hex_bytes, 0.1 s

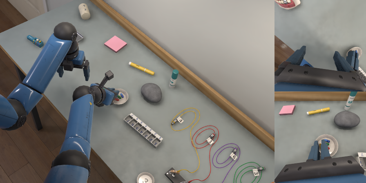R -16 1023 774, 44 67 60, 84 -7 -54, 11. L -175 966 810, 5 100 3, 99 -4 -15, 94. Camera 1053, 6 79 61, 100 -8 0

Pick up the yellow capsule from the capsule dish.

7FB80C80F800800800E1D800800800800800800000
